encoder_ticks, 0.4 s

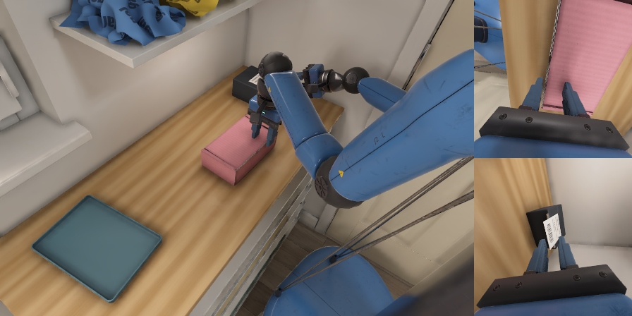R joints 4 -9 99 30 -28 57, 574 -200 110, 90 17 -41, 40 7 91, 24. L joints -25 12 92 0 -104 -57, 471 32 74, 1 0 -100, 99 14 1, 40. Torso joints 738. Base. Camera 93 560 674, 45 -51 -73, -70 -71 6
2097,1942,3178,2390,1727,2697,24,1760,2190,3091,2046,867,1401,40,738,0,0,2048

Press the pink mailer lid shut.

2094,1949,3087,2681,1852,2405,24,1784,2180,3165,2036,823,1373,0,738,0,0,2048
